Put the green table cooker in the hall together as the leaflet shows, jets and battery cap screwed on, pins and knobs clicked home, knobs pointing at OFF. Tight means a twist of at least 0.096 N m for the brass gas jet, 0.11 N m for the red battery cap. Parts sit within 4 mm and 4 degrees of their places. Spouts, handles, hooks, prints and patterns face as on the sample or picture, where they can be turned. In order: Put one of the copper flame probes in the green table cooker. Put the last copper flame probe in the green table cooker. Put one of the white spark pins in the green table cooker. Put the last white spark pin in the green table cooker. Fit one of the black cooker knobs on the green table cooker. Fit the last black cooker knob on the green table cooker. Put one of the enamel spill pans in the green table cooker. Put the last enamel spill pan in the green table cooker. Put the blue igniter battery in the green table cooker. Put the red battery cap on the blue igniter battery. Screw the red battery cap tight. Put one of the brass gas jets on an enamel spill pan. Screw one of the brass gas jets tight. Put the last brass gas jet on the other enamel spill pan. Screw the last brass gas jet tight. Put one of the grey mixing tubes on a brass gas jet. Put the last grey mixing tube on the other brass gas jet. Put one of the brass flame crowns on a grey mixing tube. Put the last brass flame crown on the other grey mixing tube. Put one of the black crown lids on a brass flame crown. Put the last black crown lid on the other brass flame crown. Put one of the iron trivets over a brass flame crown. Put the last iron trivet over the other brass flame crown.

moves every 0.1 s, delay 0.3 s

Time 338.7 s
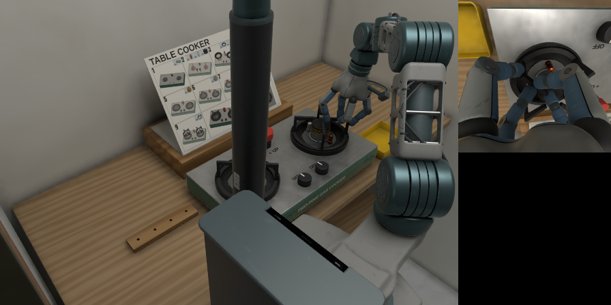C540 R579675494485599499402485509054t500464656i511500647m500537658r491500646e589587427

hold
R500501499
hold
R500502499499500499500t500529487i486501491m499454471r515501489
Rt500510496i495500497m500482493r505500496
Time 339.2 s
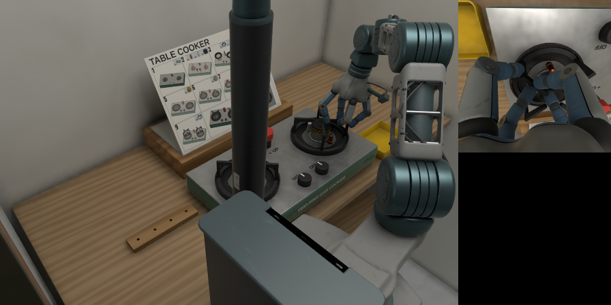C540 R579676494484599500402484509054t500464656i511500647m500537657r491500646e589587427

R500501500t500499500i501500500m500501500r499500500
Rt500497500i503500500m500503500r497500500
Rt500496500i505500501m500505500r496500501
Rt500489501i526500507m500510500r473500508
R499500499t500488501i530500508m500511500r469500509
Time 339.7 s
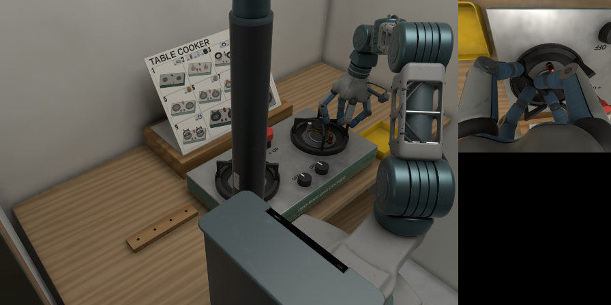C540 R580676494485599499402485509056t500463656i512500648m500538657r490500646e589587428

Rt500494501i526500507m500511500r473500508
R500497500t500501500m500503500r485500504
R501489500i506500502m500498500r493500502
R503479497i503500501m500496500r496500501
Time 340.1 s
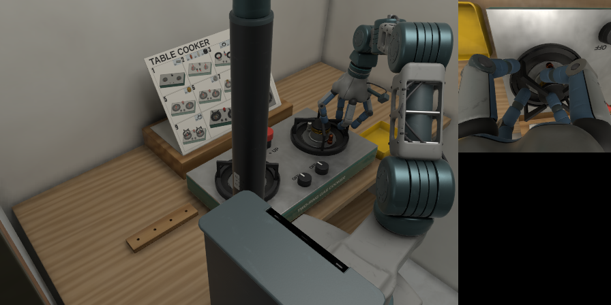C540 R579676494485599499402485509074t500453657i531500654m500546657r471500653e589587428

R512470485501500497500m500496500
R522466473501500493500
R527464467500500491500i501500500
R527466468500500492500
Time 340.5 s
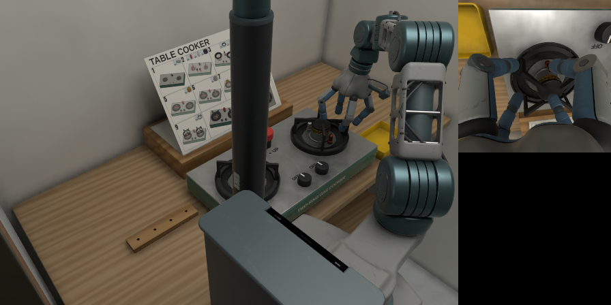C540 R580672494485599499401485509076t500454657i544500657m500548657r456500657e589586426

R522474474500500493500
R515482481500500495500
R507491491
hold
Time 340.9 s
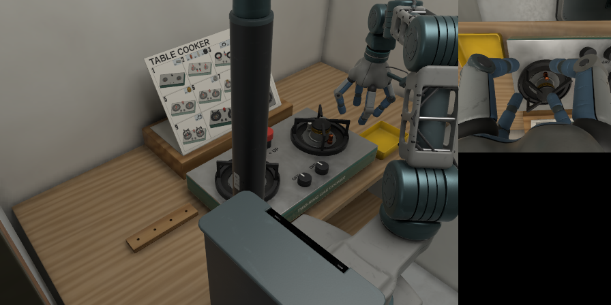C540 R590658482495600500400495509074t500454657i545500657m500546657r455500657e590578411

hold
R500500500
hold
hold
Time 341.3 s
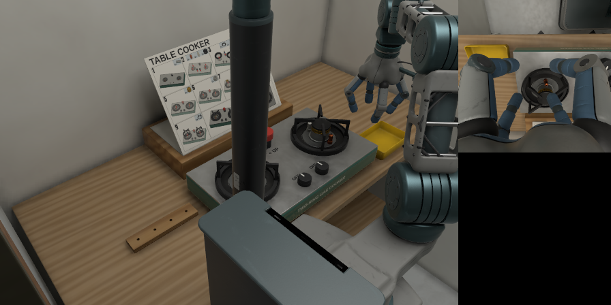C540 R594653477500600501400500509074t500454657i546500657m500546657r455500657e590576405

hold
hold
hold
hold
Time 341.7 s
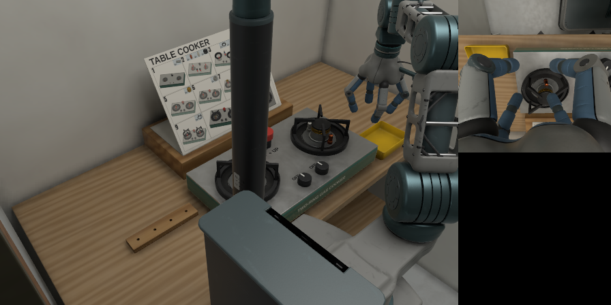C540 R594653477500600500400500509074t500454657i546500657m500546657r455500657e590576405

hold
hold
hold
hold
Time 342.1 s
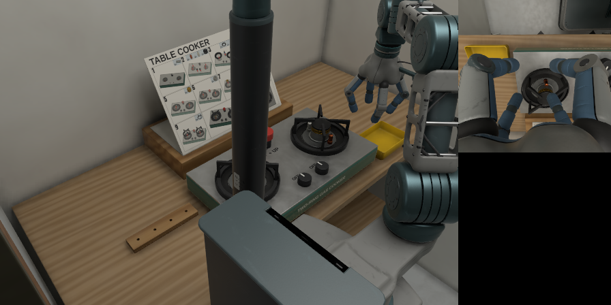C540 R594653477500600500400500509074t500454657i546500657m500546657r455500657e590576405

done
